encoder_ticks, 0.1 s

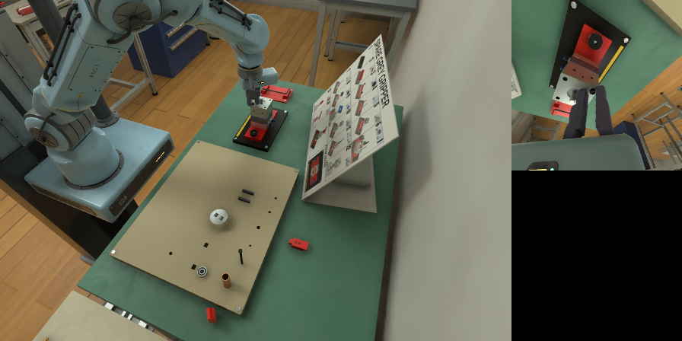R joints -7 40 51 106 -56 63 -72, 426 327 94, 0 -1 -100, -76 -65 0, 13. Torso joints 522. Base. Camera 712 -303 602, -26 58 -77, 92 38 -2
1970,2505,2632,3249,1411,2767,1231,13,522,0,0,2048

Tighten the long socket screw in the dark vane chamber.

1999,2527,2677,3250,1370,2783,967,13,522,0,0,2048
